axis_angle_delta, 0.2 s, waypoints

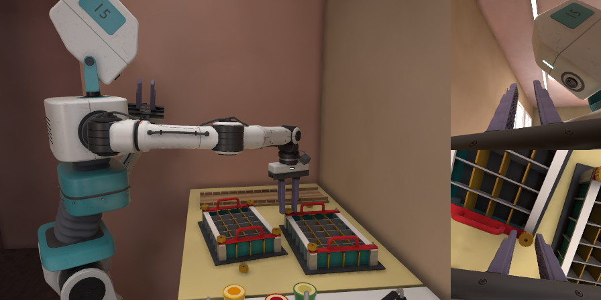R 611 -300 895, 0 0 -100, -98 22 0, 35. L 233 -27 1330, -14 -65 74, -92 36 14, 30. Base. Camera -130 -1144 1347, 50 84 -21, 86 -51 -3

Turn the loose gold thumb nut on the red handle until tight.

right position: 0.0 0.0 0.0; rotation: 0.01 0.00 1.00 26.3
base: 0.0 0.0 0.0
